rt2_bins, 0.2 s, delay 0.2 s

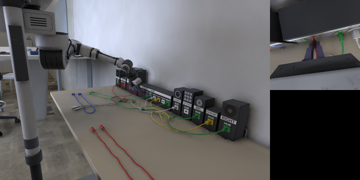R 803 119 55, 51 0 -86, 0 -100 0, 11. Base. Camera 120 -846 380, 53 81 -25, 84 -54 4

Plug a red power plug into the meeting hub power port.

0 132 128 128 128 128 128 254 128 128 128
